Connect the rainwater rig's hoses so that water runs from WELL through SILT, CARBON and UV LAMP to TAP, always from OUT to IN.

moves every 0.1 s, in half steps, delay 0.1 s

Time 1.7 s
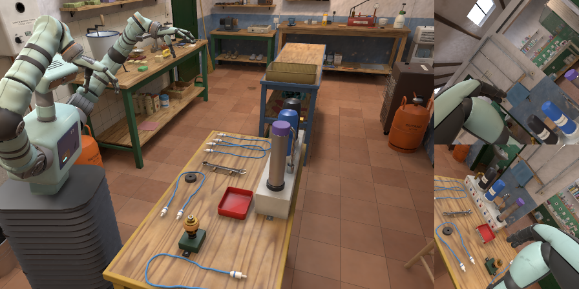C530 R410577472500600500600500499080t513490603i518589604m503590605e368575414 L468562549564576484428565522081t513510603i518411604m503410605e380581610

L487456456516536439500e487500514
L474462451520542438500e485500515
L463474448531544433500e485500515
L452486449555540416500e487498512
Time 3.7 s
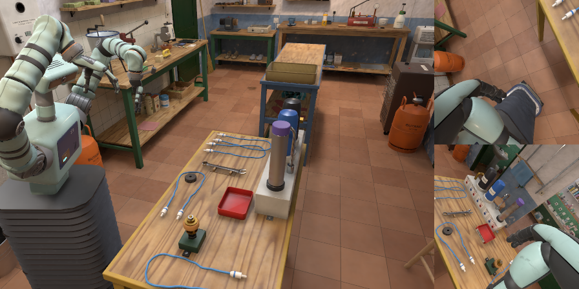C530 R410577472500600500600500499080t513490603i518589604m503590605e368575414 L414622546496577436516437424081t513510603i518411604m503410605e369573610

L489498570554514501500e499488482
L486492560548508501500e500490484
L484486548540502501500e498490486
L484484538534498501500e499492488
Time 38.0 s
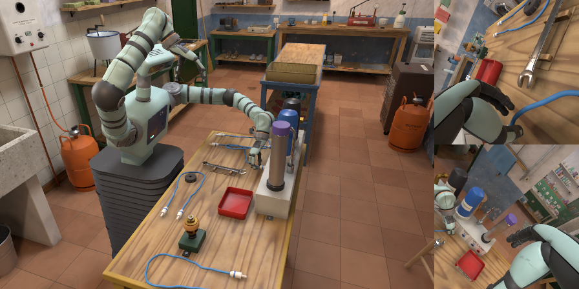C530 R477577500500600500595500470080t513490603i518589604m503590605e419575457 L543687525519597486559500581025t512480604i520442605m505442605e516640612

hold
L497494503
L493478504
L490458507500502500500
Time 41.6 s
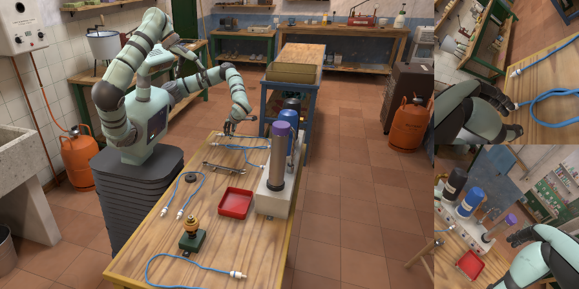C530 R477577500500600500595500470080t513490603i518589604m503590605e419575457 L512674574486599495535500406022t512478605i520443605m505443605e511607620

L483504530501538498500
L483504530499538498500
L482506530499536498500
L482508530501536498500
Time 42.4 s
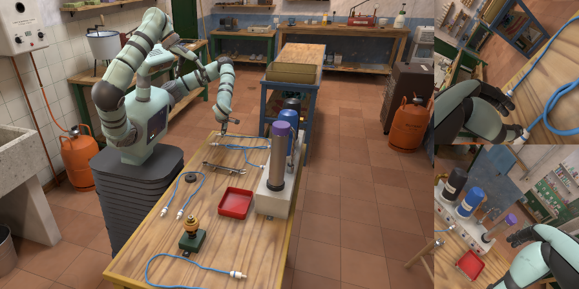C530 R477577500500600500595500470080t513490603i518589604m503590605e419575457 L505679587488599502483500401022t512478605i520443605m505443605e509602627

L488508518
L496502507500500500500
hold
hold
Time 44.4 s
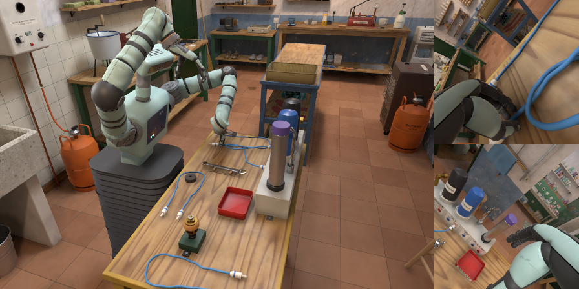C530 R477577500500600500595500470080t513490603i518589604m503590605e419575457 L503695587489599502486500401009t513470604i520447606m505451605e513614624

Lt500496500i500507499m500505500
Lt500495500i499507499m500505500
Lt500494500i499506500m500505500
Lt500495499i499507499m500506499
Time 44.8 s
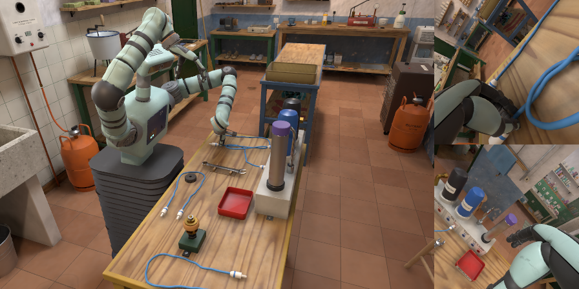C530 R477577500500600500595500470080t513490603i518589604m503590605e419575457 L503695587489599502486500401004t513469605i521452606m505453606e513614624

Lt500498499i499508499m500507499
Li499509498m500508499
Lt501487496i498507498m499505497
Lt503470488i496512495m498511493
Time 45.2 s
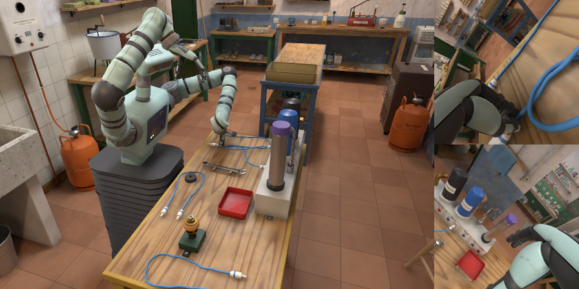C530 R477577500500600500595500470080t513490603i518589604m503590605e419575457 L503695587488599502486500401002t513473606i521457606m506458607e513614624

Lt506456476i494518490m497517487
Lt507453471i493521488m497520486
Lt507453471i493522488
hold
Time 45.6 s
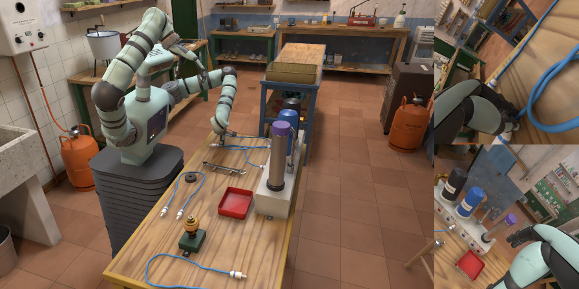C530 R477577500500600500595500470080t513490603i518589604m503590605e419575457 L503695587488599502486500401001t512470606i520456606m506457606e513614624

hold
Lm497522485
hold
hold
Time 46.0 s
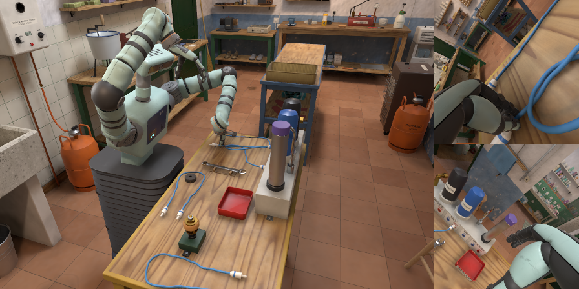C530 R477577500500600500595500470080t513490603i518589604m503590605e419575457 L503695587488599502486500401001t512469606i521456606m506456606e513614624

L499478502
L500456500501498502500
L503448495501486502500
L506450490501472502500t505460477i494520490m497519487
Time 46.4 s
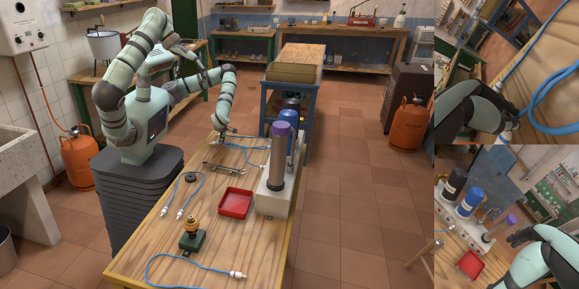C530 R477577500500600500595500470080t513490603i518589604m503590605e419575457 L504689587488599501488500401001t512469606i521455606m506456607e512611625

L509458489501466502500t505461478m497518488
L511466488500464500500t506457475i493522489m497520487
L511468488500464500500t507455471i493524487m496522485
L511470487499464502500
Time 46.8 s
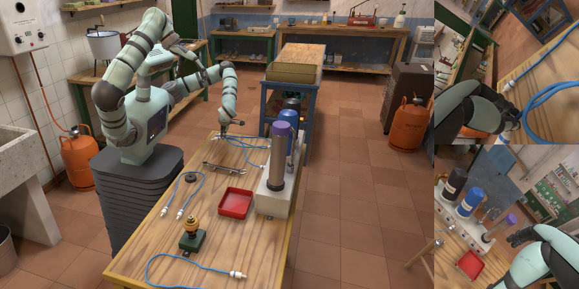C530 R477577500500600500595500470080t513490603i518589604m503590605e419575457 L506681584487599498514500401001t513469606i521455606m506456607e511608627

L511470487499464502500
L511472487501462502500
L512474482501464502500t507455471
L513476480498464501500
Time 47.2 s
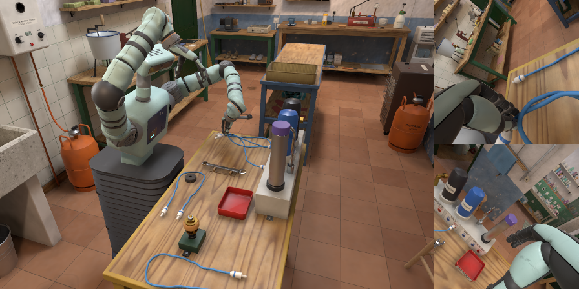C530 R477577500500600500595500470080t513490603i518589604m503590605e419575457 L510674580486599494544501410001t512469606i520455606m506456607e511608627

L515478479498464501500
L515480479500464500500
L516482475500464500500t506457474i493522488m497521486
L516486475498464501500t505463480i495519491m497517489
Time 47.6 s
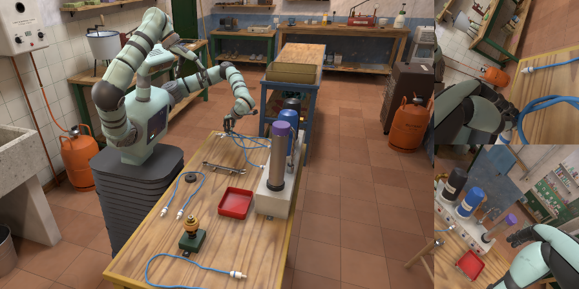C530 R477577500500600500595500470080t513490603i518589604m503590605e419575457 L514670575488599490567500426001t512469606i521455606m506456607e511610627

L514488475498464501500t503470487i496515494m498514492
L515488473498464501500t503474489i496513494m498512493
L515492473498462501500
L515494473498462501500t503473489
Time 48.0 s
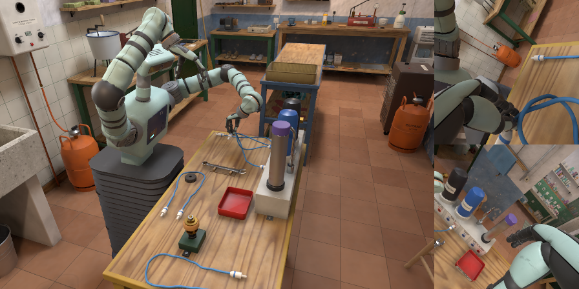C530 R477577500500600500595500470080t513490603i518589604m503590605e419575457 L517668570490599486583500445001t512469606i520454607m507457606e512612626

L515494473498464501500i498515494
L515494471496464501500
L513496473496464501500
L513496473498464501500
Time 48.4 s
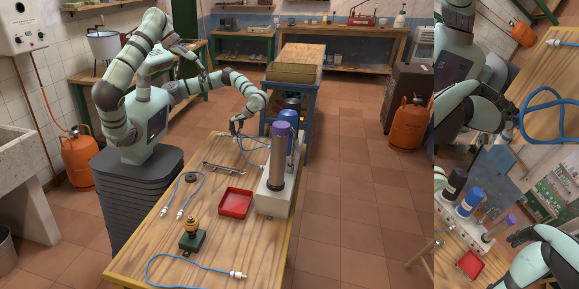C530 R477577500500600500595500470080t513490603i518589604m503590605e419575457 L522668562495598482596500473001t515469606i523455606m508456607e514617625

L515498471498464499500i494513495
L515498471498464499500
L513500473498462501500t500471488i494514494m496513493
L513502473498462501500t501472489
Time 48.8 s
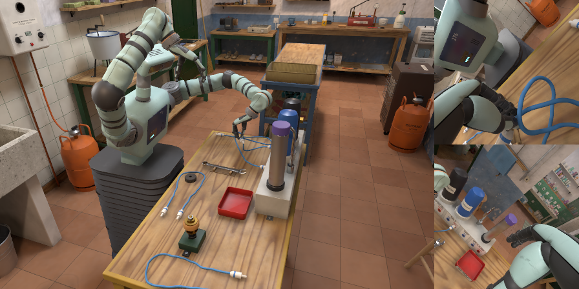C530 R477577500500600500595500470080t513490603i518589604m503590605e419575457 L525668557499598480600500498001t514469606i520454607m507458606e514620625

L515502471498464499500t501473489m497511494
L515504471498464499500
L513506473498464499500t502469486i498517493m497513493
L514508475498464499500t503465483i498519492m497515491
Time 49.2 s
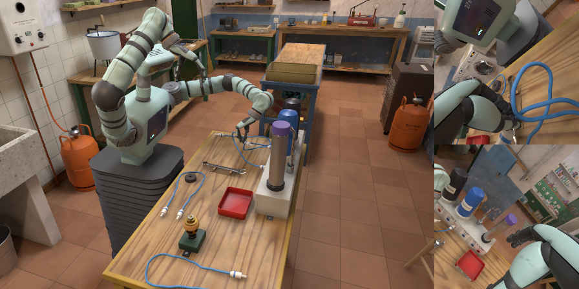C530 R477577500500600500595500470080t513490603i518589604m503590605e419575457 L529669550505598480597500525001t514469606i518454607m506457606e515624625

L514510475498462499500t501472488i498515494m498512493
L512516478498462499500t501469486i496516493m498513492
L512520482498464499500t502465483i496519492m497514491
L511524487498464499500t503462480i497521490m497516490
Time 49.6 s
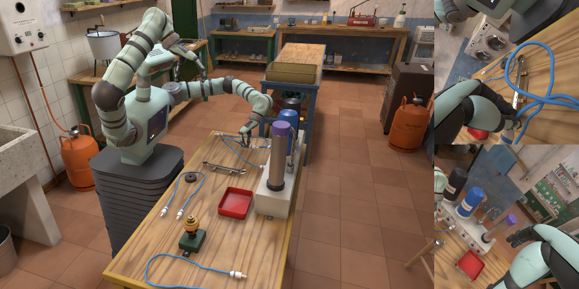C530 R477577500500600500595500470080t513490603i518589604m503590605e419575457 L533674544512598482584500554000t517469606i521454607m506458606e515628627

L509526489498464499500i494519491
L509528489498464499500t499469487i494516494m498513493
L511534488498466499500t499473489i496515494m498511494
L514540490498472499500t499471488i495515494m498512493
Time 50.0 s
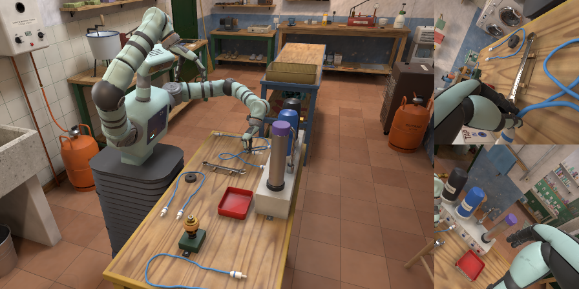C530 R477577500500600500595500470080t513490603i518589604m503590605e419575457 L536680542517597484569500573000t518469606i523455606m505458606e515632629

L514542492499484498500t498466485i491516493m498514492
L513534494t496471488i492514494m499511493
L506520498t497470488i492515494
L500504500t497469487i492516494m498512493
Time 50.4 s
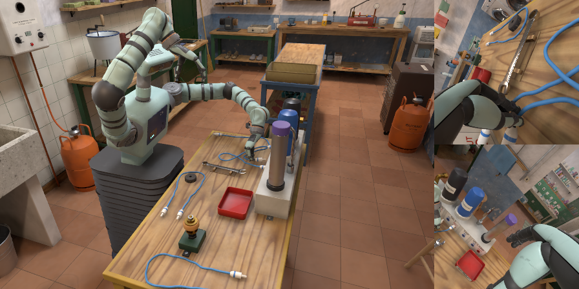C530 R477577500500600500595500470080t513490603i518589604m503590605e419575457 L540689540519597485561500579000t519469606i525455606m505460606e515637628

Lt496471489i492515494m499511494
Lt497472489m499510494
L498496501500498500500
Lt497471489i492516494m498510494
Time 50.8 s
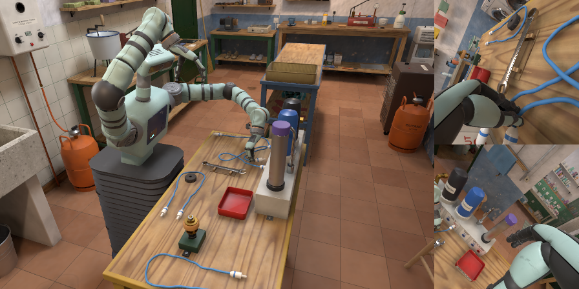C530 R477577500500600500595500470080t513490603i518589604m503590605e419575457 L539689540519597485561500579000t519468606i525454607m506460606e515637628

hold
hold
Li495518493
Lm498509495
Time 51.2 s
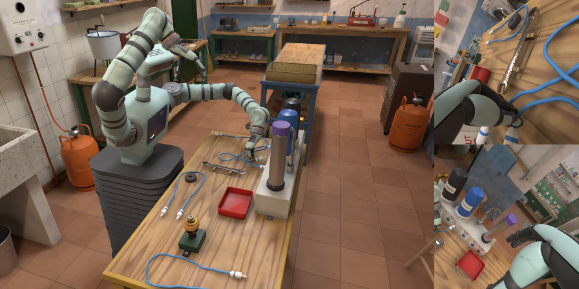C530 R477577500500600500595500470080t513490603i518589604m503590605e419575457 L540689540519597486560500580000t517468606i520453607m505462605e515637628

hold
hold
hold
L498498501500502500500
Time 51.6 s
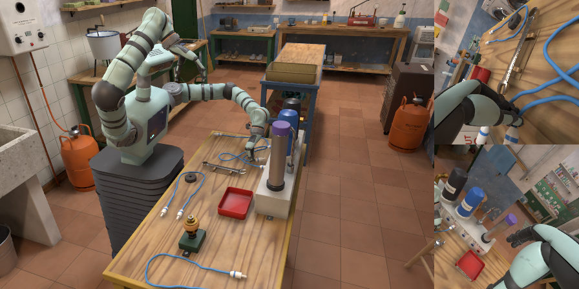C530 R477577500500600500595500470080t513490603i518589604m503590605e419575457 L540689540519597486560500580000t519468606i522454607m506461606e515637628

L496498495499508498500
L496496487499512498500
L498496484500514500500
L498496484498516501500t498467486i493518493m497512493
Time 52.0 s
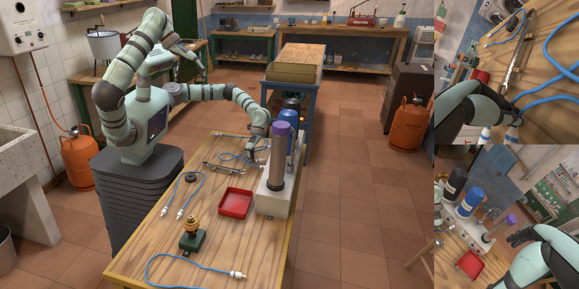C530 R477577500500600500595500470080t513490603i518589604m503590605e419575457 L540689538518597484567500575000t519468606i522454607m506461606e516637624

Lt498463482i492520491m497513491
Lt499459479i491522490m496515489
Lt498460480i490521490m497516489
Lt497467486i492518492m498512492
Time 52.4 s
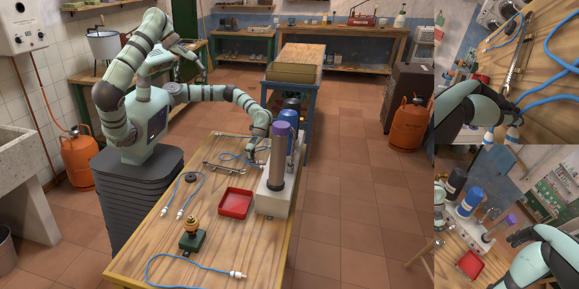C530 R477577500500600500595500470080t513490603i518589604m503590605e419575457 L539689536517597482570501572000t519468606i523454607m506461606e516638623

Lt496471489i493516494m498510494
Lt496475491i494515494m499509495
Lt495480494i495512496m499506497
Lt493484496i494510497m500503498
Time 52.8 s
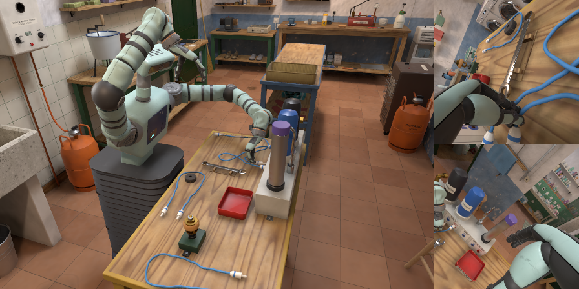C530 R477577500500600500595500470080t513490603i518589604m503590605e419575457 L539689537517597482570501572000t520468606i524454607m504462605e516638623

hold
hold
hold
hold
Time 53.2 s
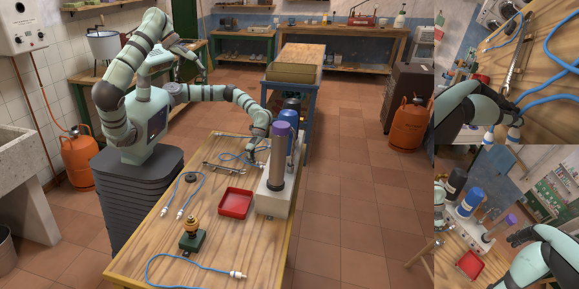C530 R477577500500600500595500470080t513490603i518589604m503590605e419575457 L539689537517597482570501572000t519469607i523454607m506462605e516638623

hold
L503492503
L506486507
L508482506
L508482506
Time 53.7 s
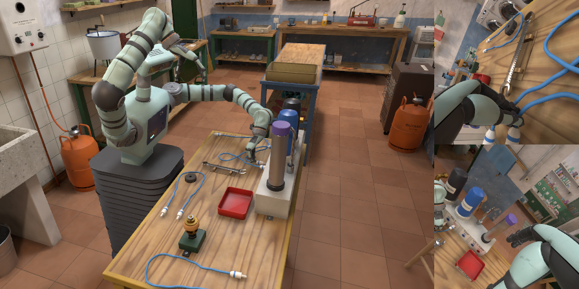C530 R477577500500600500595500470080t513490603i518589604m503590605e419575457 L540687537517597482570501572000t519469607i523454607m506462605e516637623

L504488505
hold
hold
L500496500
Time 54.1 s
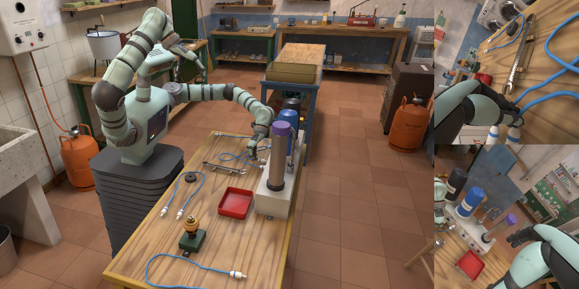C530 R477577500500600500595500470080t513490603i518589604m503590605e419575457 L542686538517597482570501572000t519469607i523454607m506462605e516636623

L504496501
L506496498
L508498498
L508498498
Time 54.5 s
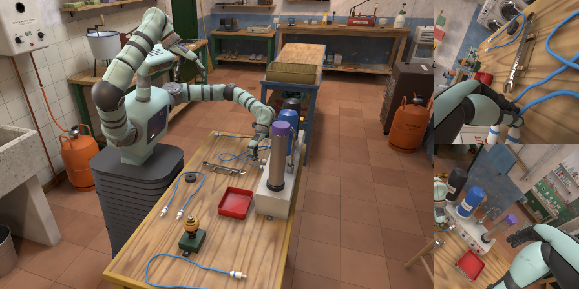C530 R477577500500600500595500470080t513490603i518589604m503590605e419575457 L543686537517597482570501572000t519469607i523454607m506462605e516636622

L510498499
L513498501
L515498500m499504498
L516498498501500498500
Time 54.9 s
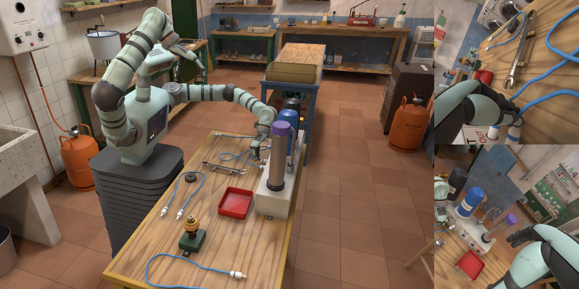C530 R477577500500600500595500470080t513490603i518589604m503590605e419575457 L546685537517597482570501572000t519468607i523454607m506461605e516636619

L516500498
L516500498
L518500497
L522500496
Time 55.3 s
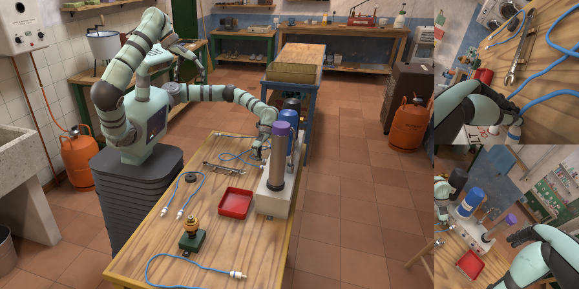C530 R476577500500600500595500470080t513490603i518589604m503590605e419575457 L547685537517597483570500571000t520468606i524454607m506460606e516636617

L526500495
L520500496
L514500498t493484495i495512496
L504500501t493483495i494513496m498508496
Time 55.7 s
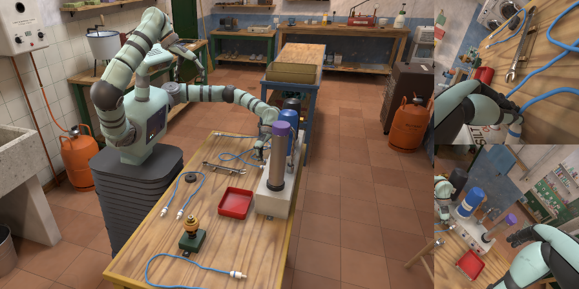C530 R476577500500600500595500470080t513490603i518589604m503590605e420575457 L549685537517597483570500571000t521467606i524453607m507458607e516637615

L495500504t493482495m498509496
L491500505t493484496m498507497
L489498505i495512496
L492498502
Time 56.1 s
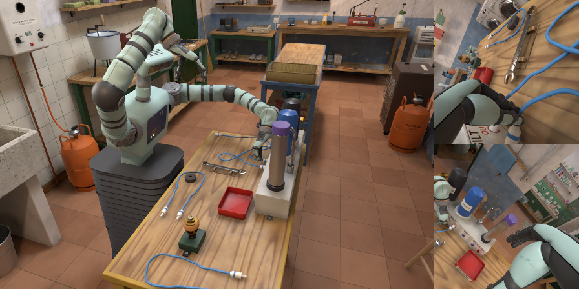C530 R478577500500600500595500469080t513490603i518589604m503590605e420575457 L548686537518597483570500572000t520468606i523454607m506461606e516636618

L500498500
hold
hold
hold
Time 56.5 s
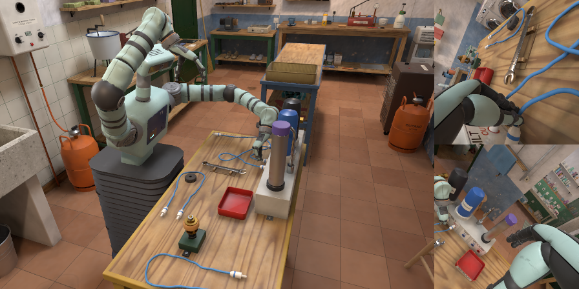C530 R477577500500600500595500470080t513490603i518589604m503590605e419575457 L548686537518597483570500572000t520468606i523454607m506461606e516636618

hold
Li496511496
Lt493490497i497506498m500499498
Lt493502499i498497499m501489500
Lt493510498i498490499m500485500
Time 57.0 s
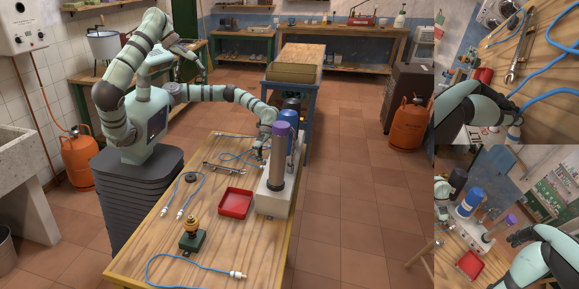C530 R477577500500600500595500470080t513490603i518589604m503590605e419575457 L548686537518597483570500572000t520468606i523453607m506460606e516636618

Lt493511498i498489499m500484500
Lt493511497i498491498m499490499
Lt496506498i499497499
Lt499502500m499499500
